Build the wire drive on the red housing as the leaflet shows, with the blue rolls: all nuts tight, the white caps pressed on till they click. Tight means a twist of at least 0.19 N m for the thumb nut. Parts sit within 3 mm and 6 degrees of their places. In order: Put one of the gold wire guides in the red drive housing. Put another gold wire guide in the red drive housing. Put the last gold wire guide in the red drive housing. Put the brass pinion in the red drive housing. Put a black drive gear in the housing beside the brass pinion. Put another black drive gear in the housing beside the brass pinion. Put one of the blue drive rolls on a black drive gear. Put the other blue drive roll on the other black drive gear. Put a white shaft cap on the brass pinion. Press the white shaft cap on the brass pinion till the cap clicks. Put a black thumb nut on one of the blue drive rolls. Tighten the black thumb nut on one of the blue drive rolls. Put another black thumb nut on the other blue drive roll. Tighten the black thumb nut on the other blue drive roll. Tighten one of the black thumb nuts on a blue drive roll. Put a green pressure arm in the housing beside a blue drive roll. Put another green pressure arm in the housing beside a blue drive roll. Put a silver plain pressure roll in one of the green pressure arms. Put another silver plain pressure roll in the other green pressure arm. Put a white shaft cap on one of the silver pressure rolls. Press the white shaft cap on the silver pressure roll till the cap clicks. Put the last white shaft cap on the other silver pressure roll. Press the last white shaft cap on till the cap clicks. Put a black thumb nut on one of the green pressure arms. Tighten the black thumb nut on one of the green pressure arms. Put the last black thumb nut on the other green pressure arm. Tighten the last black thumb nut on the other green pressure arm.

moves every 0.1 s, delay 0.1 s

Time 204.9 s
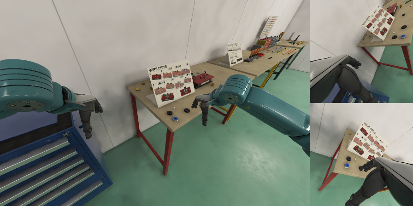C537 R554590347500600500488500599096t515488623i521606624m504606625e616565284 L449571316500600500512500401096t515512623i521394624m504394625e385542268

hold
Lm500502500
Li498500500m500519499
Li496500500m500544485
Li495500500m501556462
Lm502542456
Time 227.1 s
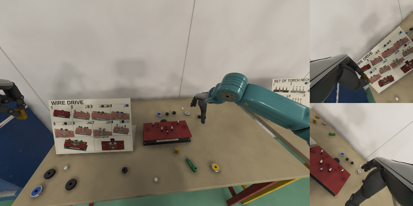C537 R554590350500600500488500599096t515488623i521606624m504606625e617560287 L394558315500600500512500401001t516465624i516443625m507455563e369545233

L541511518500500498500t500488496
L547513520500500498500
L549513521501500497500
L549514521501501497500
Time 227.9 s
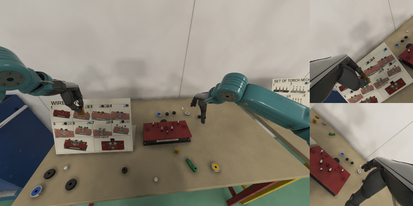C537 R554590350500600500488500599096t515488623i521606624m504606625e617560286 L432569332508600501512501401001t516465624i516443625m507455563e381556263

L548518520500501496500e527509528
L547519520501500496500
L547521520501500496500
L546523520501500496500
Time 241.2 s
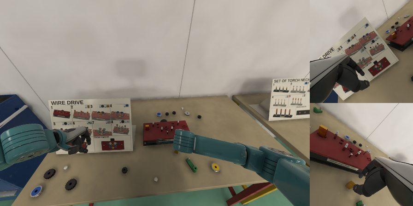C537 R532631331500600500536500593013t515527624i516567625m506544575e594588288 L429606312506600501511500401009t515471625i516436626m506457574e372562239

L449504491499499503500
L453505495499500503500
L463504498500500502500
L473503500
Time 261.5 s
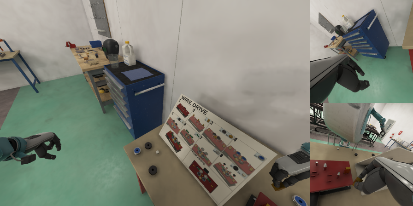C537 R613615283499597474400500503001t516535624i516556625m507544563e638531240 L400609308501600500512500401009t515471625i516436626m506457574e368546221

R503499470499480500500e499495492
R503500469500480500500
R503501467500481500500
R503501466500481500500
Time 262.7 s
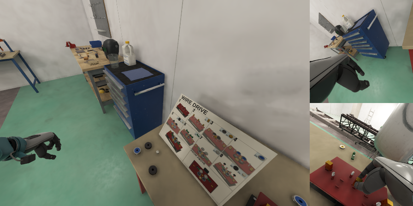C537 R617623248515597480420500440001t516535624i516556625m507544563e636522233 L400609308501600500512500401009t515471625i516436626m506457574e368545221

hold
hold
R500500501
hold
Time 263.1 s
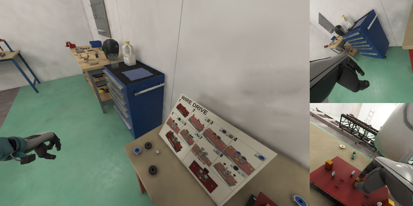C537 R617623248515597480420500440001t516535623i517557625m507545563e636523233 L400609308501600500512500401009t515471625i516436626m506457574e368545221

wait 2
R499500500500502500500
R498500501499504500500
R499500502494505502500
R500500503490504505500
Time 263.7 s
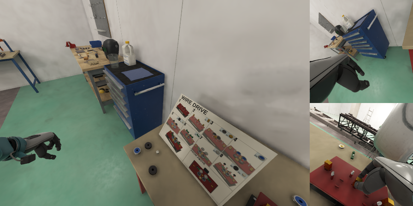C537 R617624248515597479419500442001t516535623i517557625m507545563e636523233 L400609308501600500512500401009t515471625i516436626m506457574e368545221

R501501504487502506500
R502502504488500506500
R501503503492500504500
R500504501
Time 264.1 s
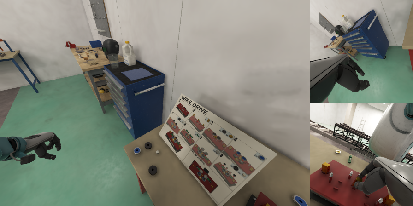C537 R617624249507593463417484446001t516535623i517557625m507545563e638530239 L400609308501600500512500401009t515471625i516436626m506457574e368545220

R500503501
R501501503t503511497i501489496
R501500504
R500500504501500499500
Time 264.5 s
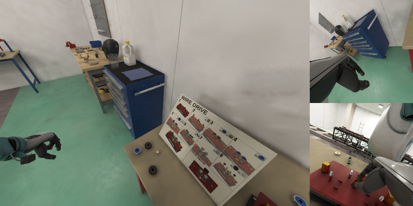C537 R617625250505592460417482447001t516535623i517557625m507545563e638533241 L400609308501600500512500401009t515471625i516436626m506457574e368545221

R499501501505500497500
R499501497510500495500
R498502494513500493500
R498502493513500493500
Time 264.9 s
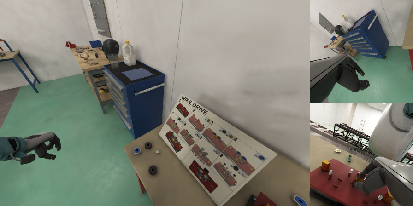C537 R617625250509594467417488446001t517535624i516557625m507545563e638530239 L400609308501600500512500401009t515471625i516436626m506457574e368545221

R498503495509500496500
R499503497
hold
hold
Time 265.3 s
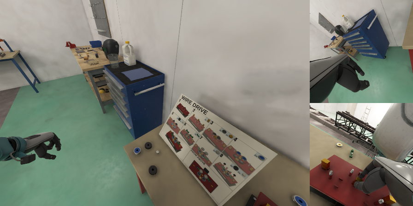C537 R616626248515597479417500445001t517535624i516557625m507545563e637524235 L400609308501600500512500401009t515471625i516436626m506457574e368545221

R500501500
hold
hold
Rt500506498i501494498
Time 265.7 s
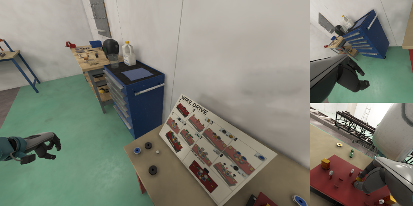C537 R616626248514597479417500445001t517535624i516557625m507545563e637524235 L400609308501600500512500401009t515471625i516436626m506457574e368545221

R500500500t499500500i500500501
Rt500499500i500501500
R500499500t500498500i500501500
R500491500t501498500i500502499
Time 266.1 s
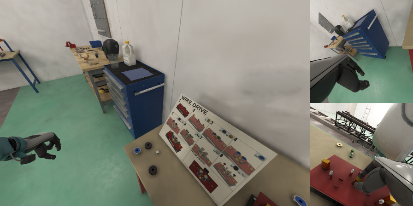C537 R616626248514597479417500445003t517534624i516559626m507545563e636524234 L400609308501600500512500401009t515471625i516436626m506457574e368545221

R500481500500501500500t500497500i499503500
R500472502501506500500t499492500i499510499m500498503
R501466504501512501500t499487500i500514500m500499503
R501465508502516501500t499490500i500511500m500499507
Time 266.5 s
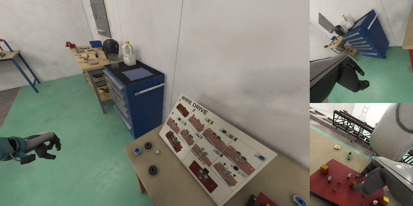C537 R616618249513597479414501450011t516528624i515565625m507544564e635519231 L400609308501600500512500401009t515471625i516436626m506457574e368545221

R501468511502518501500m500500506
R501472514502520501500m500500506
R502475515502520502500i500501500m500500505
R502478516503519501500
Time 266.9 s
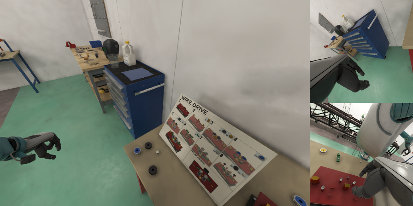C537 R616605253506598479403501474023t516520624i515573625m507544571e631512223 L400609308501600500512500401009t515471625i516436626m506457574e368545221

R501479516503519500500
R501481517503519500500
R501483518503519501500
R502485518503519500500
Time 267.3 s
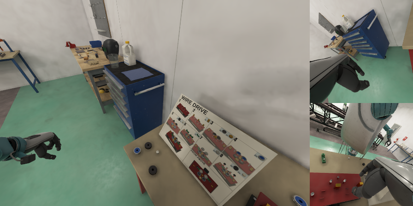C537 R617596260500598482400501502024t515520624i515574625m507544574e628509217 L400609308501600500512500401009t515471625i516436626m506457574e368545221

R502486518502519500500e497501488
R502486518502519500500e499506485
R501487519503519499500e499509485
R501488519503519499500e498508485
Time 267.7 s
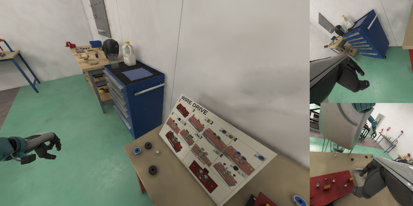C537 R617590268496599486404500529024t515520624i515574625m507544574e627510213 L400609308501600500512500401009t515471625i516436626m506457574e368546221

R501488519503519499500e498508487
R502488519502519499500e498508488
R502488519502519499500e499508490
R502489520503519499500e499507491
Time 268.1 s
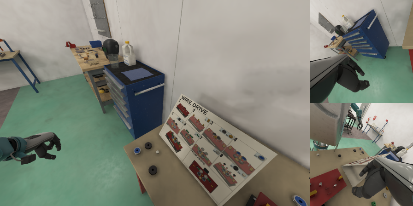C537 R618585277495599490416501554024t515520624i515574625m507544574e627513207 L400609308501600500512500401009t515471625i516436626m506457574e368545221

R502489521503519498500e499506493
R502489521502519498500e500505495
R502489522502519498500e500503498
R502489523502519498500e500499501
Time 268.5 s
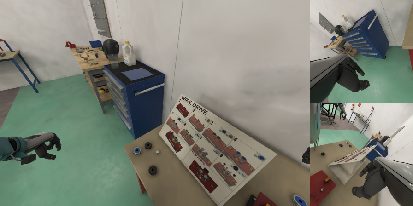C537 R618581286495600495434501575024t515520624i515574625m507544574e626515205 L400609308501600500512500401009t515471625i516436626m506457574e368546221

R503489524502519498500e500494505
R504488526502519498500e499487510
R505488527502519498500e497481514
R506487528501518498500
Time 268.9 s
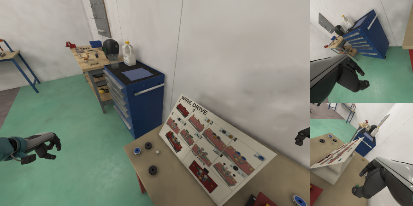C537 R620576296497600498457500590024t515520624i515574625m507544574e626513207 L400609308501600500512500401009t515471625i516436626m506457574e368546221

R508485527501516498500
R510486521501512498500
R510488513501509498500
R506493506501505499500
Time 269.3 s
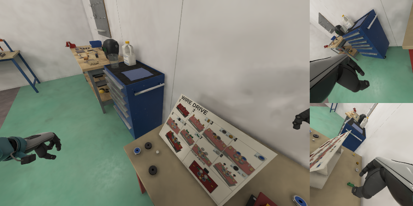C537 R623570306500600499476501597024t515520624i515574625m507544574e625505214 L400609308501600500512500401009t515471625i516436626m506457574e368546221

hold
hold
hold
B503501503
B513506513
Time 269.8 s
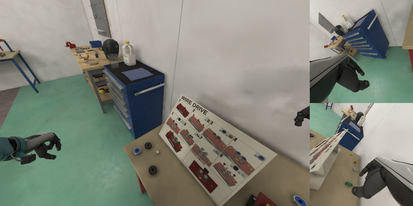C537 R624569307500600500479500598024t515520624i515574625m507544574e624503215 L400609308501600500512500401009t515471625i516436626m506457574e368546221

B527512526
B540518539
B548522547
B551524550
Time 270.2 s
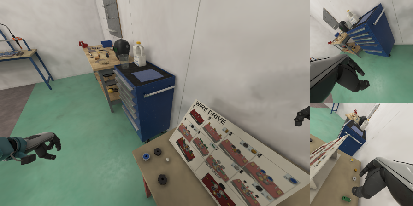C537 R624569307500600500479500598024t515520624i515574625m507544574e625503210 L400609308501600500512500401009t515471625i516436626m506457574e369546221

B549524549
B544521544
B534516534
B521510521
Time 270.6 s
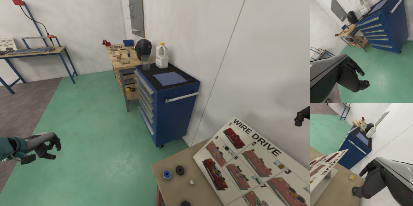C538 R624569307501600500479500598024t515520624i515574625m507544574e626503211 L400609308501600500512500401009t515471625i516436626m506457574e369545220

B508503508
hold
hold
hold
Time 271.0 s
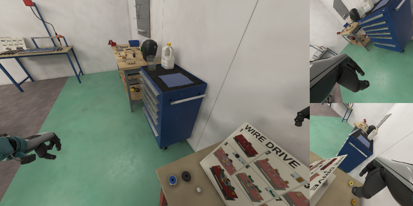C537 R624569307500600500479500598024t515520624i515574625m507544574e624503216 L400609308501600500512500401009t515471625i516436626m506457574e367546221

hold
hold
hold
hold
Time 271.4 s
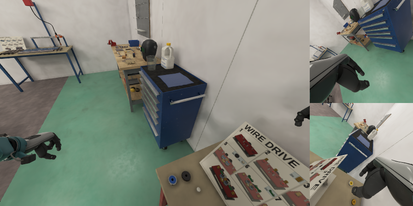C537 R624569307500600500479500598024t515520624i515574625m507544574e624503215 L400609308501600500512500401009t515471625i516436626m506457574e368546221

hold
R500501501
R501508503500501500500
R504517506
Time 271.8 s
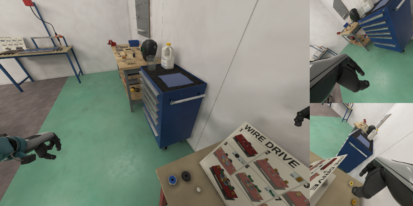C537 R624569307500600500479500598024t515520624i515574625m507544574e624503215 L400609308501600500512500401009t515471625i516436626m506457574e368546221

R515524513500503500500
R529528519500505500500
R538531522500506500500
R541533521500507500500
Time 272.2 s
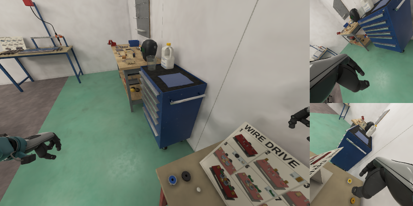C537 R632579313500600500484500599024t515520624i515574625m507544574e628507222 L400609308501600500512500401009t515471625i516436626m506457574e368546221

R542534520500507499500
R541535520500508499500
R539538519501508499500
R536542517501508499500
